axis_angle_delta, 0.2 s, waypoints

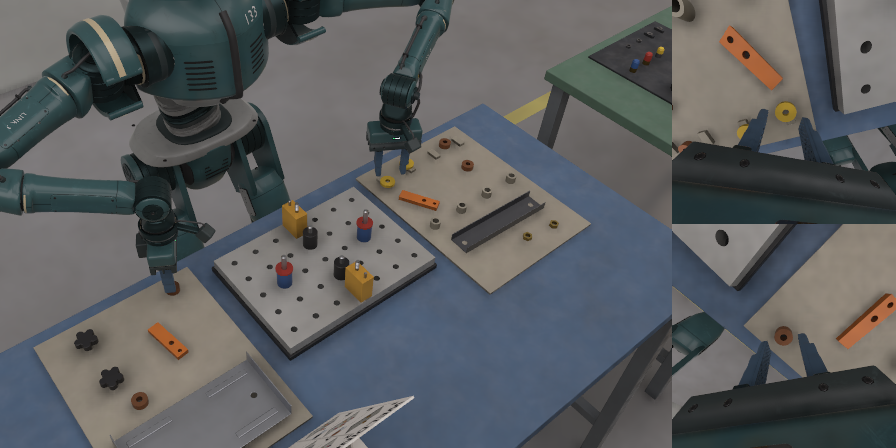R 306 -274 898, 0 0 -100, 87 -50 0, 40. L 336 264 907, 0 0 -100, -50 -86 0, 44. Base. Camera 1176 -602 1971, -53 45 -72, 63 78 3

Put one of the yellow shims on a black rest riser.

left position: -0.1 -0.2 -1.5
base: 0.0 0.0 0.0
